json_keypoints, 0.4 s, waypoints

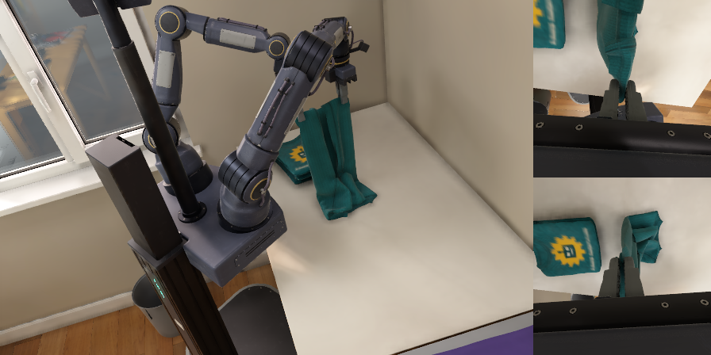R 517 -159 339, 0 0 -100, -32 -95 0, 6. L 373 -106 337, -9 -26 -96, -31 -91 27, 8. Base. Camera -436 -996 1048, 46 65 -60, 70 -68 -20
{"right": {"points": [517.5, -159.3, 458.7, 521.6, -147.1, 338.7, 513.3, -171.6, 338.7]}, "left": {"points": [384.2, -75.2, 452.8, 369.0, -118.4, 341.1, 377.7, -93.2, 333.6]}, "base": [0.0, 0.0, 0.000]}

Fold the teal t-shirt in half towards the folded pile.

{"right": {"points": [529.5, -123.6, 422.2, 533.7, -111.9, 302.2, 525.7, -135.1, 302.2]}, "left": {"points": [393.4, -46.6, 418.9, 380.8, -83.2, 304.4, 389.8, -57.1, 298.6]}}
